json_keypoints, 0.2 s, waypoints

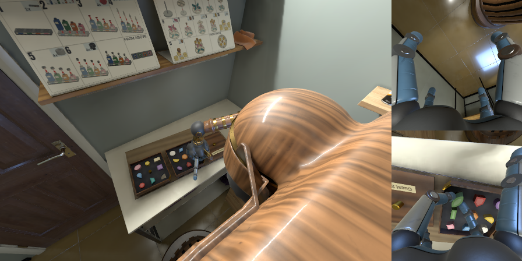R 414 -428 54, 0 0 -100, 81 59 0, 19, tips 0 -17 179, 140 0 163, 0 21 179, -143 0 160. L 89 612 264, 0 0 -100, 0 -100 0, 195, tips 0 110 179, 110 0 179, 0 -110 179, -110 0 179. Base. Head -47 47. Camera 89 -59 855, 46 -50 -73, -73 -68 0
{"right": {"points": [413.8, -427.8, 174.0, 397.7, -439.4, 54.0, 429.4, -416.1, 54.0], "thumb": [0.0, -17.4, 179.0], "index": [139.8, 0.0, 163.0], "middle": [0.2, 21.5, 178.8], "ring": [-143.4, 0.1, 160.0]}, "left": {"points": [89.0, 612.5, 384.4, 88.8, 504.7, 264.5, 88.8, 720.1, 264.4], "thumb": [0.0, 109.8, 178.8], "index": [109.8, 0.0, 178.8], "middle": [0.0, -109.9, 178.8], "ring": [-109.9, 0.0, 178.8]}, "base": [0.0, 0.0, 0.000], "head": [-0.819, 0.821]}

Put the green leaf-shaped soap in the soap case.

{"right": {"points": [413.2, -428.1, 167.9, 398.1, -438.9, 47.9, 427.8, -417.2, 47.9], "thumb": [0.0, -16.8, 178.8], "index": [144.3, 0.0, 158.8], "middle": [0.2, 20.3, 178.2], "ring": [-143.3, 0.1, 160.2]}, "left": {"points": [88.7, 612.0, 384.7, 88.6, 504.2, 264.8, 88.5, 719.6, 264.6]}, "base": [0.3, 0.0, -0.001], "head": [-0.818, 0.821]}
